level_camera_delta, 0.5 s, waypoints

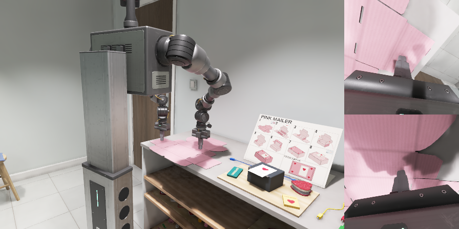R 196 515 1337, 0 100 0, 82 0 -57, 0. L -64 520 1512, 0 100 0, -81 0 58, 0. Base. Camera 542, 0 22 98, 100 -2 0

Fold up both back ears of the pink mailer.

R522516466501495501500 L470505544500520501500 B500500499
